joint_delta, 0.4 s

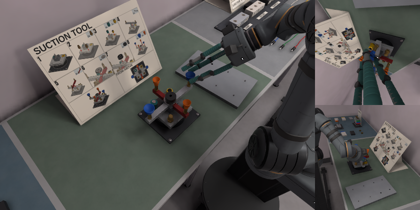R joints 30 114 11 117 28 86 -59, 119 -412 159, 54 -54 -64, -43 48 -76, 41. Torso joints 675. Camera 550 -136 675, -41 -41 -82, -71 70 0

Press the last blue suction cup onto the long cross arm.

R501501496497494507502505
